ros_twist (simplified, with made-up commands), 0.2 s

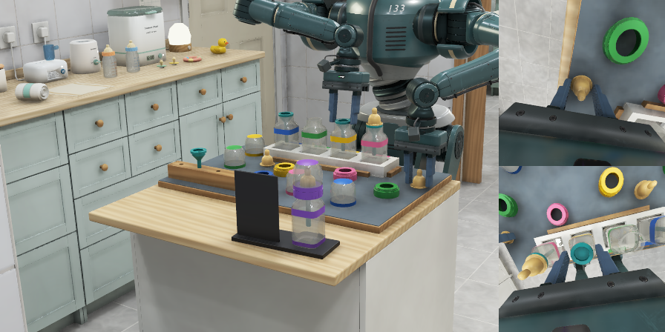R 377 36 945, 17 1 -98, -1 -100 -1, 50. L 443 273 838, 0 -1 -100, -1 -100 1, 40. Base. Camera 2009 924 1401, -77 -56 -30, -58 81 -4

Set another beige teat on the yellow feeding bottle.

right_twist: {linear: {x: 0.000, y: 0.000, z: 0.000}, angular: {x: 0.00, y: 0.00, z: 0.00}}
right_gripper: {position: 0.050}
left_twist: {linear: {x: 0.001, y: 0.001, z: -0.002}, angular: {x: 0.00, y: 0.00, z: 0.00}}
left_gripper: {position: 0.026}
cmd_vel: {linear: {x: 0.000, y: 0.000}, angular: {z: 0.00}}
